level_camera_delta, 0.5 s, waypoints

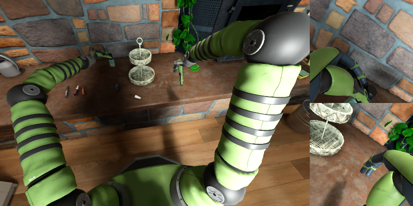R 157 558 653, 0 100 0, -17 0 99, 118, tips 15 -28 141, 23 110 144, 6 110 144. L -342 540 865, 67 48 56, 63 3 -78, 21, tips 15 -24 147, 23 -60 144, 6 -60 143. Camera 762, 0 79 61, 100 0 0

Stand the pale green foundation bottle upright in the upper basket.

R500500500 L640377483502531489485t502481500i498512496m500507498
